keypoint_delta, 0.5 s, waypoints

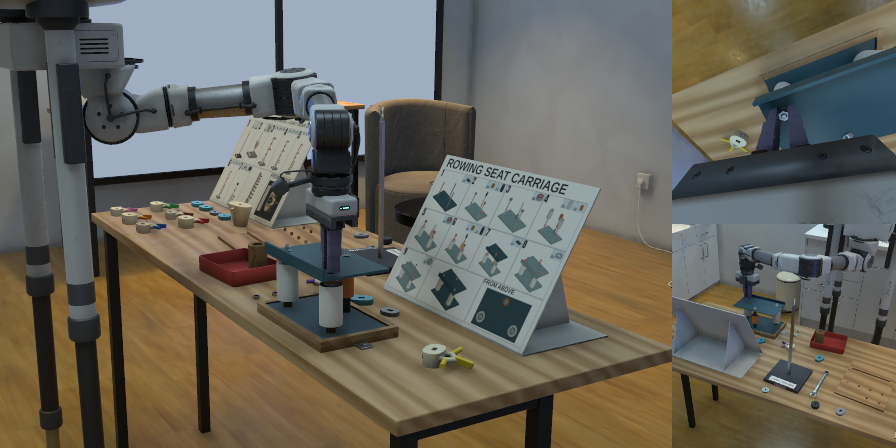R -8 402 1447, 0 100 1, -39 -1 92, 13. Base. Camera 539, 0 23 97, 100 0 0

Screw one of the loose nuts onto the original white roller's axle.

R500499500468499509531500491 B500500500
